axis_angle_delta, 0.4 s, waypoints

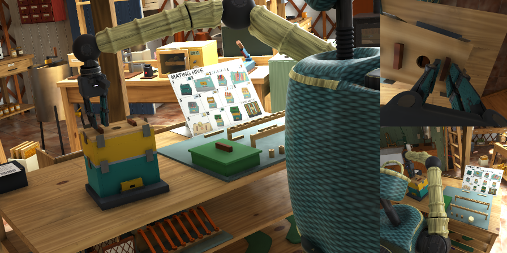R 696 389 253, 0 0 -100, 20 98 0, 24. Base. Camera -738 1053 654, 78 -55 -28, -60 -79 -10

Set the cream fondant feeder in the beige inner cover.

position: -1.8 -7.4 2.0; rotation: -0.69 -0.35 -0.64 0.2; gripper: 6.7
base: 0.0 0.0 0.0
